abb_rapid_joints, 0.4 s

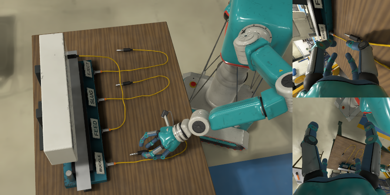R joints 132 28 -54 78 127 -115 6, 290 12 337, 0 0 -100, 0 100 0, 126, tips 0 -73 123, 72 0 123, 0 72 123, -72 0 123. L joints 64 137 -94 114 -112 13 -84, 330 714 67, 68 37 -63, -4 -84 -55, 36, tips 0 25 124, 25 0 123, 0 -24 123, -25 0 123. Torso joints 323. Camera 293 1124 1131, 7 -50 -87, -97 -24 6
T_ROB_R: MoveAbsJ [131.8,28.1,-53.6,78.2,127.0,-115.3,5.9], vmax, fine, tool0;
T_ROB_R: g_MoveTo 126.1;
T_ROB_R: Set_thumb [0.0,-72.6,123.2];
T_ROB_R: Set_index [72.4,0.0,123.3];
T_ROB_R: Set_middle [0.0,72.4,123.3];
T_ROB_R: Set_ring [-72.4,0.0,123.3];
T_ROB_L: MoveAbsJ [64.2,137.5,-93.6,113.7,-111.9,13.3,-83.8], vmax, fine, tool0;
T_ROB_L: g_MoveTo 36.0;
T_ROB_L: Set_thumb [0.0,25.1,123.5];
T_ROB_L: Set_index [24.5,0.0,123.3];
T_ROB_L: Set_middle [0.0,-24.3,123.1];
T_ROB_L: Set_ring [-24.9,0.0,122.9];
Set_torso [322.8];

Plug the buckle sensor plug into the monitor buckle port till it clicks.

T_ROB_L: MoveAbsJ [76.0,132.8,-106.0,113.7,-130.9,16.1,-69.9], vmax, fine, tool0;
T_ROB_L: g_MoveTo 29.9;
T_ROB_L: Set_thumb [0.0,20.1,123.5];
T_ROB_L: Set_index [19.5,0.0,123.3];
T_ROB_L: Set_middle [0.0,-20.3,123.1];
T_ROB_L: Set_ring [-20.9,0.0,122.9];
